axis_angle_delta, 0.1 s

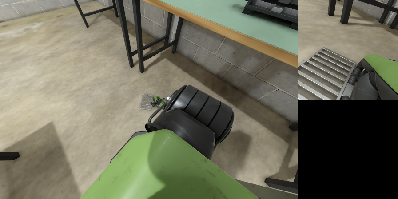R 372 -454 -3, 23 17 -96, 58 -81 0, 15, tips 18 24 108, 18 64 108, 7 43 66, -10 38 59. Base. Head -50 60. Camera 92 -51 901, 32 -39 -86, -77 -64 0

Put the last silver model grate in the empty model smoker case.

position: 0.0 0.0 0.0; rotation: -0.52 0.57 -0.63 0.2; gripper: 0.0; thumb: 0.0 1.3 -0.6; index: 0.3 -1.7 -1.0; middle: 0.0 0.0 0.0; ring: 0.0 0.0 0.0
base: 0.0 0.0 0.0
head: 0.1 0.1
